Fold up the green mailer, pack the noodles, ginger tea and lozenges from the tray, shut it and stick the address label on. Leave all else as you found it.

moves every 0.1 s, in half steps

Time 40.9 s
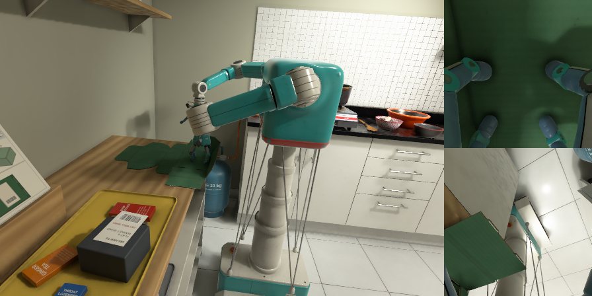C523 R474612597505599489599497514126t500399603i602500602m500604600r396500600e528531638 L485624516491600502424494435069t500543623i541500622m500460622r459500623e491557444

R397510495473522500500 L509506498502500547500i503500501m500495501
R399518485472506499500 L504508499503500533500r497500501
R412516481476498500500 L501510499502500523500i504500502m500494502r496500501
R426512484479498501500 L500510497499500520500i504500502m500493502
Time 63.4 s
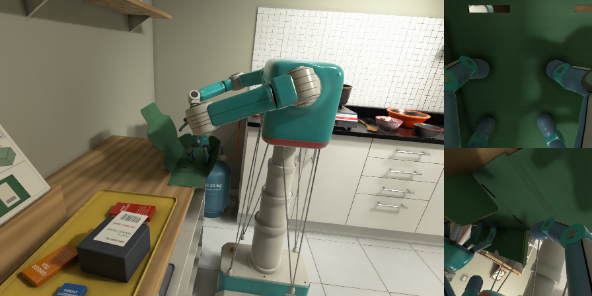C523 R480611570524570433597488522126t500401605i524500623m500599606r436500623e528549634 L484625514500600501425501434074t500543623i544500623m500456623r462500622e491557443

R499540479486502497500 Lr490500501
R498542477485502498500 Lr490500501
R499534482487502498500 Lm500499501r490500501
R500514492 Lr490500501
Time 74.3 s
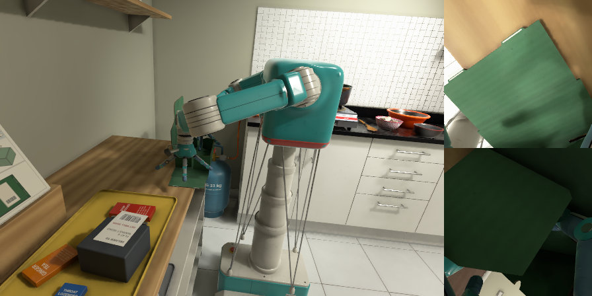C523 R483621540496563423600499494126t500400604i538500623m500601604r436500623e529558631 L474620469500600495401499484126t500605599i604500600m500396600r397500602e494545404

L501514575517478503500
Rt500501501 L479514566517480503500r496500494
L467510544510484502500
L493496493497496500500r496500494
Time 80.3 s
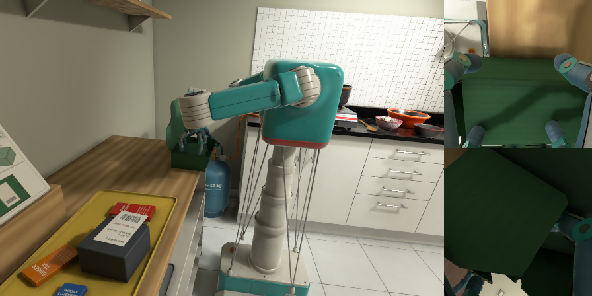C523 R483621540496563422600499494126t500401605i536500623m500600605r436500623e529558630 L478601493493600501425496434099t500551623i551500623m500439622r449500623e488545420

Lm500494499
Lm500499500
Rt500501501i510500500m500499501 Lm500502501
Rt500502501i516500500m500495505 Lm500504501
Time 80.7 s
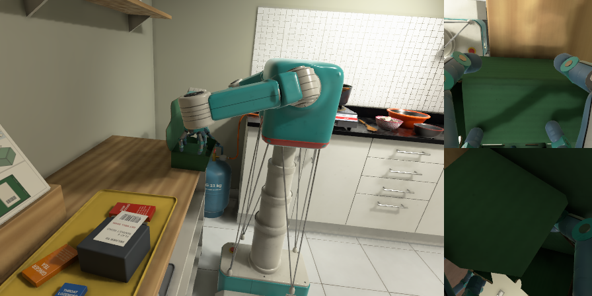C523 R483621540496563422600499494126t500399603i536500623m500600605r436500623e529558630 L478602493493600501425496434101t500551623i551500623m500437621r449500623e488545420

Rt500503502 Lm500506501
Ri516500500 Lm500508502
Lm500509502
Rt500498499 Lm500510502
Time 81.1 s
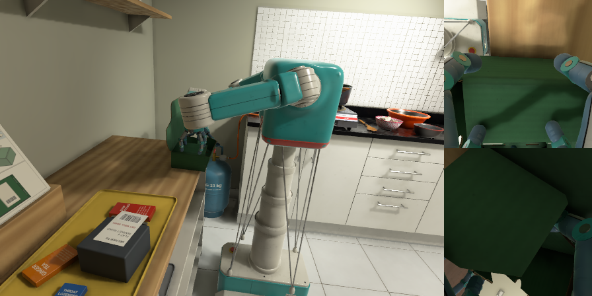C523 R483621540496563422600499494126t500402605i536500623m500598607r436500623e530558630 L478602493493600501425496434096t500551623i551500623m500442623r449500623e488545420

Rt500497498 Lm500509501
Lm500509501
hold
Lm500505500
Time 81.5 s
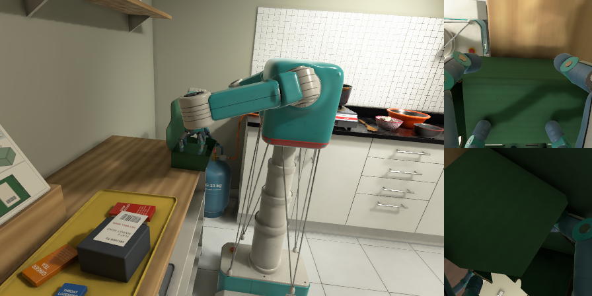C523 R483621540496562422600499494126t500399603i536500623m500598607r436500623e530558630 L478602493493600501425496434089t500552623i551500623m500449623r449500623e488545420

L499500499500500503500
hold
hold
R503514500 L498492491500506500500m500501500
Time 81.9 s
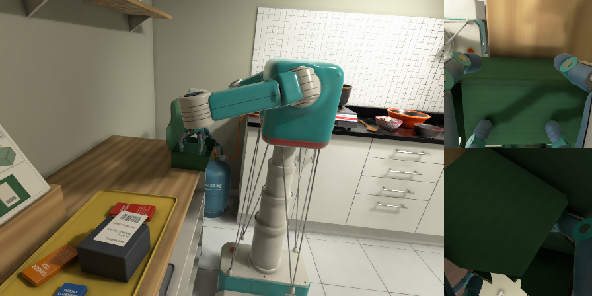C523 R483621540496562422600499494126t500399603i536500623m500598607r436500623e530558630 L478602493493600502425495434087t500552623i551500623m500451623r449500623e488545420

R503518500 L491484484499512499500m500500501
R501520499 L484484485500510500500m500499501
R501522499 L481490491499506501500
R501522499t500502501i516500500 L486496494m500499500
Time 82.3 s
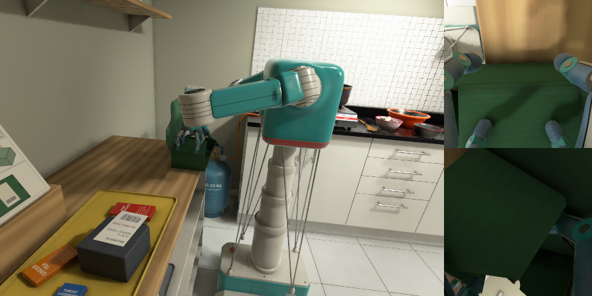C523 R483621540496563423600499494126t500399603i534500622m500598607r436500623e529558630 L475599490493600502421495439088t500552623i552500623m500450624r449500623e488543417

Rt500503502i516500500 L493498498500500500500m500498500
Rt500503502i516500501
Ri516500501
Rt500498499i516500501m500501499 Lm500498499
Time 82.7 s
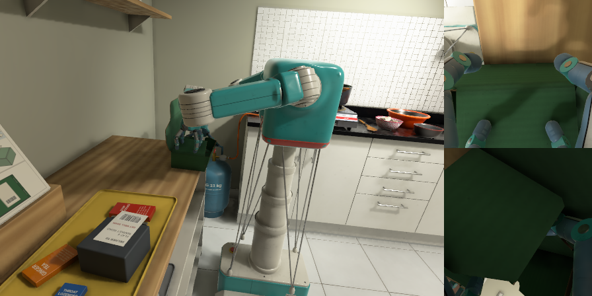C523 R483622541496564423600499494126t500402605i532500621m500597608r436500623e529558630 L474599490493600502421495439089t500552623i552500623m500450624r449500623e488542417

Rt500497497i516500501m500496503
Rt500497497i516500501 Lm500498499
Rt500497497i516500501 Lm500497500
Ri516500502
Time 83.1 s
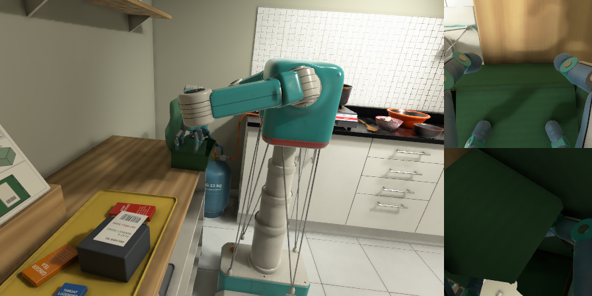C523 R483622541497564423600499494126t500401605i531500621m500595610r436500623e529558630 L474599490492600502421495439089t500552623i552500623m500449623r449500623e488542417

Rt500496496i515500501 L500500500
Rt500497497
hold
hold
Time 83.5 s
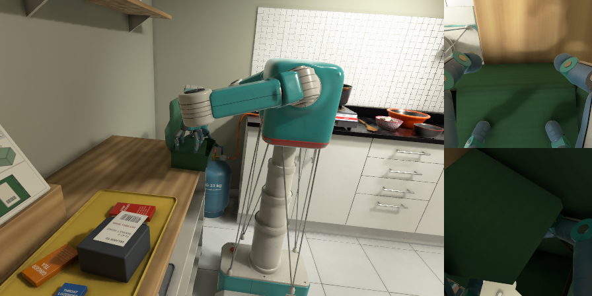C523 R483622541497563423600499495126t500398603i530500620m500594611r436500623e529558630 L474599490492600502421495439090t500552623i552500623m500449623r449500623e488542417

hold
Rt500503502i515500502m500499501
Rm500497502
Rt500503502
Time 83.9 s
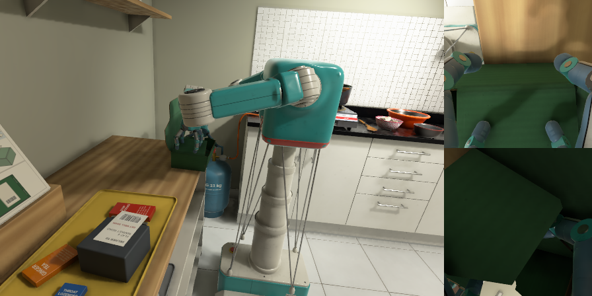C523 R483622541497564423600499495126t500401605i530500620m500593611r436500623e529558630 L474599490493600502421495439090t500552623i552500623m500449623r449500623e488542417

Rt500502501
Rt500499500
Rt500497498
Rt500497498 Lm500497500
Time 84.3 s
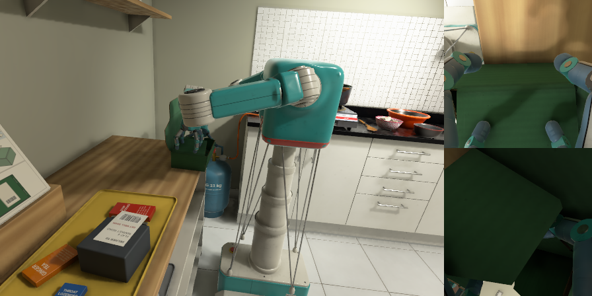C523 R483622541497563423600499495126t500399604i529500620m500592612r436500623e529558630 L474599490493600502421495439090t500552623i552500623m500448623r449500623e488542417

hold
hold
hold
L497518511
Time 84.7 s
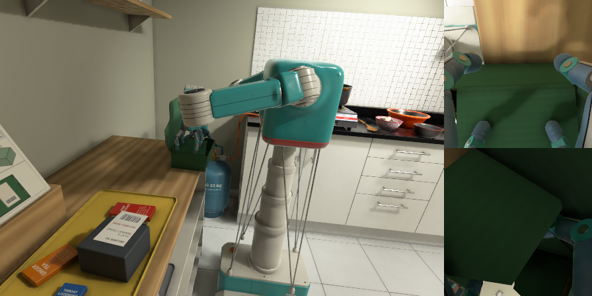C523 R483622541497563423600499495126t500398602i529500620m500592612r436500623e529558630 L474599490492600502421495439090t500552623i552500623m500448623r449500623e488542417

L495538521
L497546517m500499501
L497548508
L499550501
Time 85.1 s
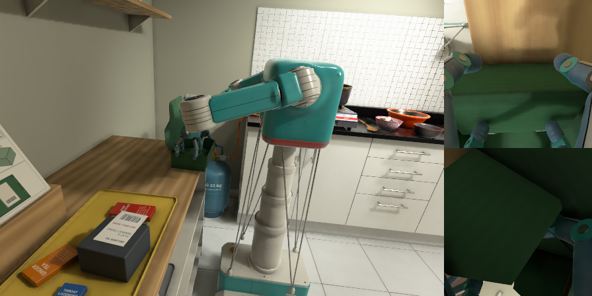C523 R483622541497563423600499495126t500398603i529500620m500591613r436500623e529558630 L474609493493600502421496439092t500552623i552500623m500446623r449500623e489548421

L500550497
L499550496m500502500e506518503
L497546494
L497526497m500504500
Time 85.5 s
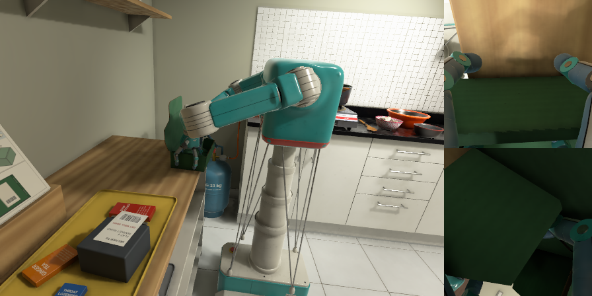C523 R483622540497563423600499495126t500398602i529500620m500591613r436500623e529558630 L473619493493600502421496439092t500552623i552500623m500446623r448500623e490552422

hold
L500500500m500503500
Lm500504500
Rt500503502m500503498
Rm500499501
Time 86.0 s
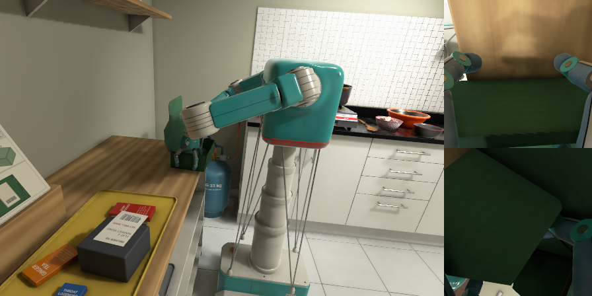C523 R483622540497563423600499494126t500399603i529500620m500591613r436500623e529558630 L474620493493600502421495439091t500552623i552500623m500447623r448500623e490553422

Rt500503502
Rt500502501 Lm500504500
Rt500499500
Rt500498499
Rt500497498
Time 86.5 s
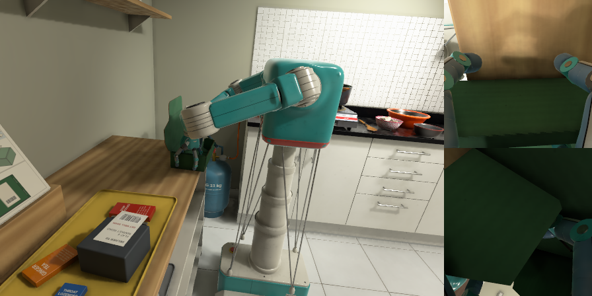C523 R483622540496563423600499494126t500400604i529500620m500591613r436500623e529558630 L474620493493600502421495439090t500552623i552500623m500448623r448500623e490553422

hold
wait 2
L493500498503500500500t500492500i492500500m500501500r509500500
L487502501504500499500t500488500i488500500r512500500
L486502502506502500500i488500500r512500500
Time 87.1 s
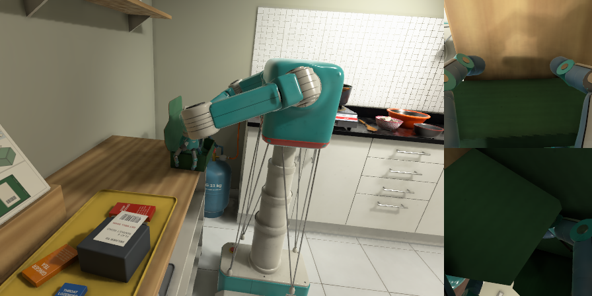C523 R483622540496563423600499494126t500398603i529500620m500591613r436500623e529558630 L473620493493600503421496439086t500547623i548500623m500448623r452500623e491553422

L487500501506502500500t500492500i488500500r497500500
L486500499506500500500t500489500i488500500
L486502499506500500500t500489500i488500500
L487502501506500500500t500488500i488500500
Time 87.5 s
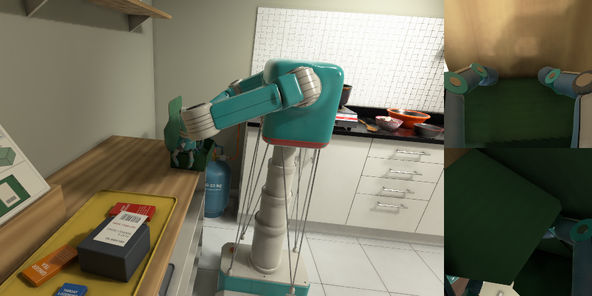C523 R483622540496563423600499494126t500398603i529500620m500591613r436500623e529558630 L470620494493599508420499439071t500532623i532500623m500448623r451500623e491553420

L486502502506500500500t500488500i488500500
L486502502506500500500t500488500i487500500
L487502501507500499500t500488500i487500500
L487500501507500499500t500498499i496500498m500506501r505500500
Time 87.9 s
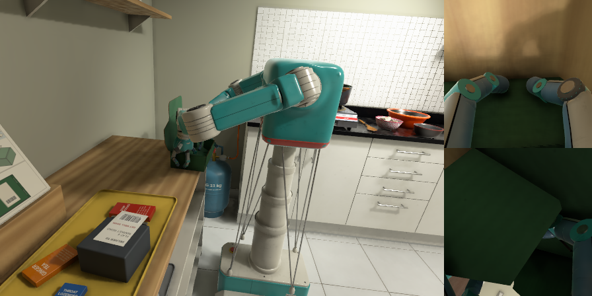C523 R483622540496563423600499494126t500398603i529500620m500591613r436500623e529558630 L467621494493599512420502439060t500520624i521500624m500447623r451500623e491554419

L487500504506502500500t500495496i489500493m500519499r517500498
L491500505504502502500t500490492i481500487m500529496r527500495
Rt500502502i515500502 Lt500487492i479499487m500526495r525499495
Rt500503503 Lt500486494i477500488r518500496
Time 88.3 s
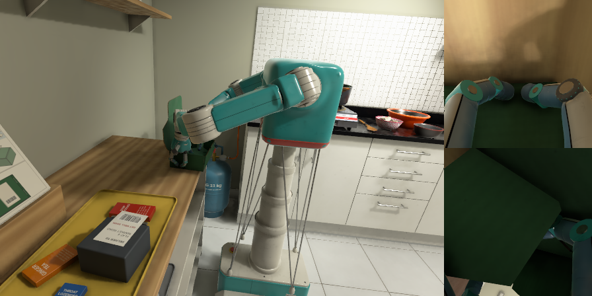C523 R483622540496563423600499493126t500398602i529500620m500591613r436500623e529558630 L465621493493599515420503440029t500512619i513500620m500470621r471500620e492554418

L501496510t500488496i478500489m501506499r509500498
Rt500503502 Li480501489m501502500r505501499
Li481501489m502501500r504502499
Rt500503502 Li482502489m502502500r505502499
Rm500499501 Li482502488m503502499r505503498
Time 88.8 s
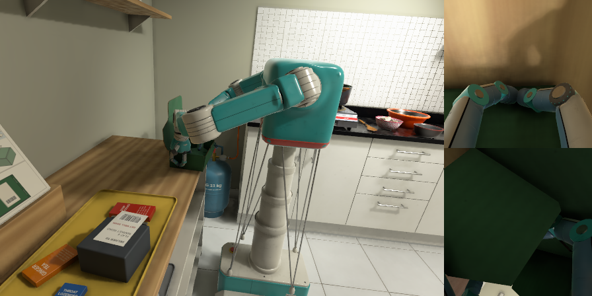C523 R482622541496563423600499493126t500402605i529500620m500591613r436500623e529558630 L464621493493599514420503440020t500507619i509500620m500474620r474500620e492554418

Lt501493496i483503488m503502499r506503498
Lt501493496i483503488m504502499r506504498
R504514499 Lt501493496i482504488m504502499r506504498
R505504509 Lt501493496i482504488m505502499r506505498
R508492523 Lt501493496i482504488m505502500r505505498
R511476541t500497499i515500502 Lt501494496i483505488m505502499r506506498
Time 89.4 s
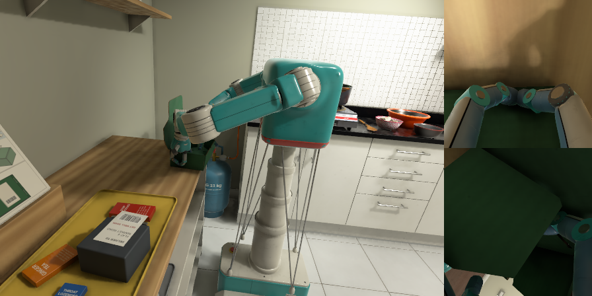C523 R483621543496563422600498494126t500402605i533500621m500590614r436500623e531558632 L465621494493599515420503440019t500506619i507500619m500474620r474500621e492554419

R512460557t500497497i515500501 Lt500494496i483505489m506504499r509505497
R509450563t500498498i515500500 Li486500490m506507498r510506496
R509452560i512500500 Lm506507497r509506496
R507468537t500497497i508500500 Li485500489m506507497r509507496
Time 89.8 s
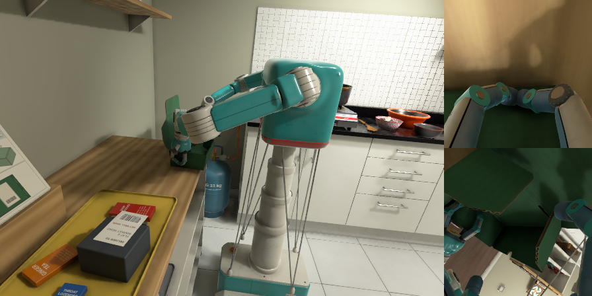C523 R485611557496562422600498494126t500400605i553500622m500590614r436500623e538551640 L465621495493599515420503440019t500506618i507500619m500474620r475500620e492554419

R504488513t500501500i503500501 Lm506507498r509507497
Lm506506498r508507497
R500498500 Li484500489m506506498r508507497
Lm506506498r508507497
R503496500 L503496500i484500488m506506498r508507497
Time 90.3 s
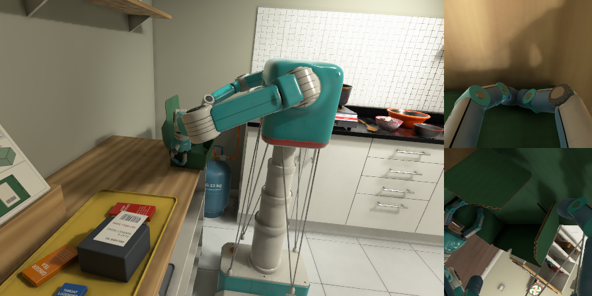C523 R485611557497562422600498494126t500402605i555500623m500590614r436500623e539550641 L465621495493599515420504440019t500506618i507500619m500474620r475500620e492554419

R503494503 L504494499m506506498r508507497
R503494506 L504494499m506506498r508507497
Lm506506498r508507497
Li483500487m506506498r508507497
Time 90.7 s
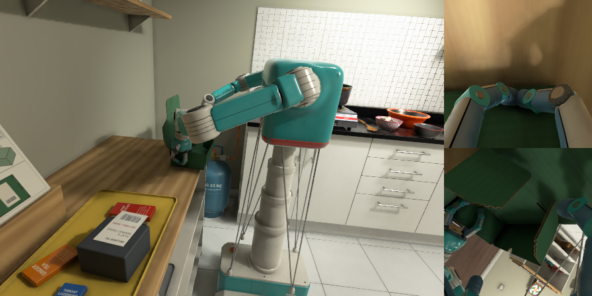C523 R485610558497562422600498494126t500402605i555500623m500590614r436500623e540550641 L465621494493599515420503440019t500506618i507500619m500474620r475500620e492554419

Lm506506498r507507497
Lm506506498r507507497
Lm506506499r507507498
Lm506505499r507507498
L504496499i486500490m505506498r507507497
Lm505506498r507507498
L503496500m505506498r507507498
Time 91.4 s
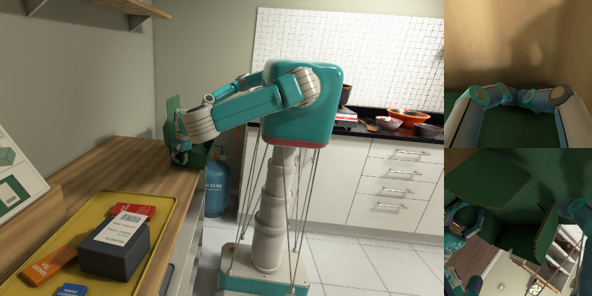C523 R485610558497562422600498494126t500402605i555500623m500590614r436500623e540550641 L465621494493599515420504440019t500506618i507500619m500474621r475500620e492554418

Lm505506498r507507498
Lm505506497r507507497
R504494499503502500500t500508506i527500493m500500498r474500489 Lm505506497r507507497
R520476498516512491500t500499500i544500483m500509491r465500483e487442509 Lm505506498r507507497
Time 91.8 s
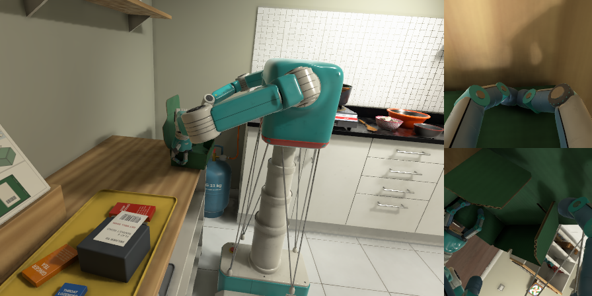C523 R486610558496563422600498494126t500404607i560500623m500589615r430500622e540549642 L466621494493599515420504440019t500506618i507500619m500474620r475500620e492554418

R534456499530524483500t500492492i545500476m500516484r465500477e478398512 Lm505506498r507507497
R538446497535530479500r480500483e483396508 Lm505506498r507507497
R541446495536532477500t500494494 Lm505506498r507507497
R541448495538532476500 Lm505506498r507507497
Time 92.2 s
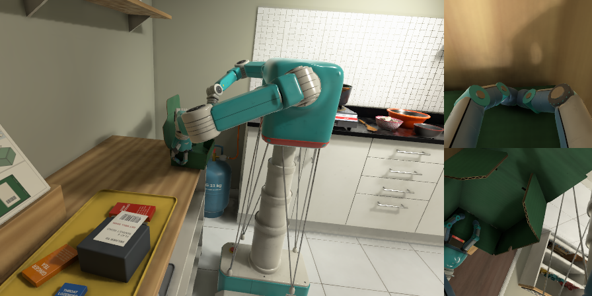C523 R493600558493581442595488472126t500399604i603500602m500602602r398500602e535528643 L466620495493599515420503440019t500506618i507500619m500474620r475500620e492554419

R542450486541534473500 Lm504506498r507508497
R541454470545536472500 Lm504506498r507508497
R535468446548534472500 Lm504506498r507508498
R530482421548530472500 Lm504506498r507508498
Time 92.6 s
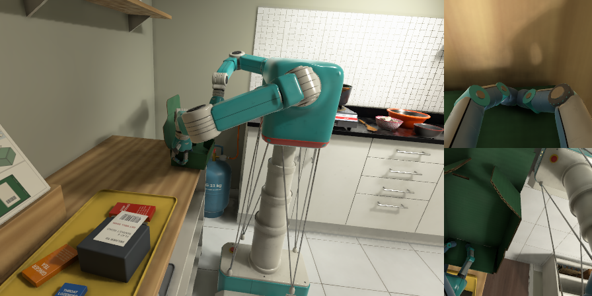C523 R501591552499596473582486444126t500395599i603500601m500602602r397500601e522518632 L466620495493599515420503440019t500506618i507500619m500474620r475500620e492554419

R524494405545526472500e386484350 Lm504506498r507508498
R521500399544524473500 Lm504506498r507508497
R522504398544524473500e428492324 Lm504506498r507508497
R521506399541522476500e453500331 Lm504506498r507508497
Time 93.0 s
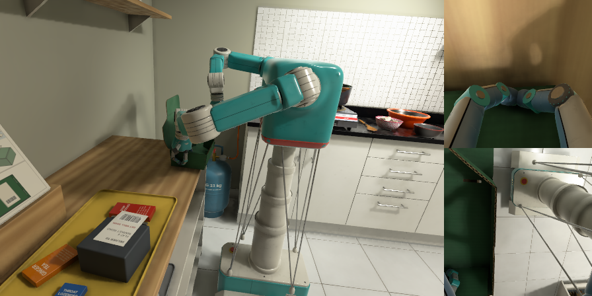C523 R505591532516598506567493426126t500395599i604500601m500602602r396500601e501515597 L465621494493599515420503440019t500506618i507500619m500474620r475500620e492554418

R515514404532516481500 Lm504506498r507508497
R511522408522512485500 Lm504506498r507508497
R502534419512506492500 Lm504506498r507508497
R496538433 Lm504506498r507508497
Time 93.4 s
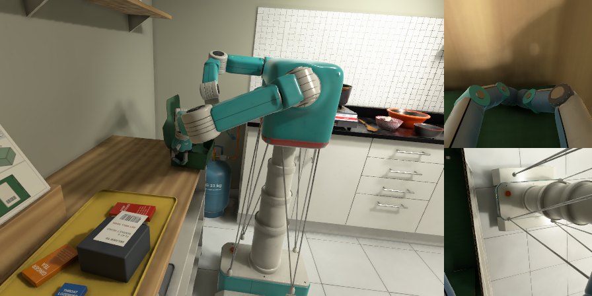C523 R507596512528593522559501420126t500395599i604500601m500602602r396500601e498521568 L466621494493599515420503440019t500506618i507500619m500474620r475500620e492554419

R497524462 Lm504506498r507508498
R499506487499500501500 Lm504506498r507508498
Lm504506498r507508498
Lm503506498r507508497
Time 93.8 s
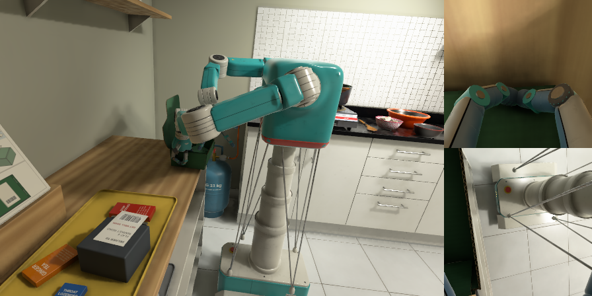C523 R506600507528593522559501420126t500395599i604500601m500602602r396500601e498524563 L466620495493599515420503440019t500506618i507500619m500474620r475500620e492554419

R503500500 Lm503506498r507508497
R504514507500496500500 Lm503506498r507508497
R505528517500494500500 Lm503506498r507509497
R504528516 Lm503505498r507509497
